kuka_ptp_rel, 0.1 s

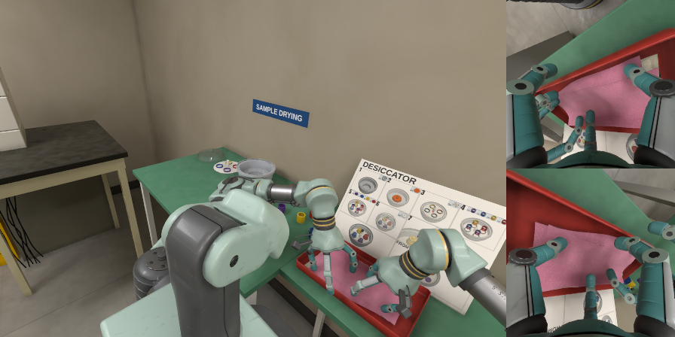R joints 87 27 -76 100 -113 97 133, 490 -15 46, -1 39 -92, 0 92 39, 80, tips 0 -48 147, 41 24 147, -42 24 147. L joints 85 37 -72 110 -116 104 131, 461 83 44, 0 -34 -94, 0 94 -34, 108, tips 0 62 147, 54 -31 147, -53 -31 147. Torso joints 246. Base. Camera -49 -142 616, 59 68 -44, 76 -65 3

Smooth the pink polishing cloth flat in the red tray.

R: PTP_REL {A1 -0.10, A2 -0.01, A3 -0.03, A4 0.01, A5 -0.06, A6 -0.08, A7 0.03}
R: GRIP(80.4)
L: GRIP(108.1)
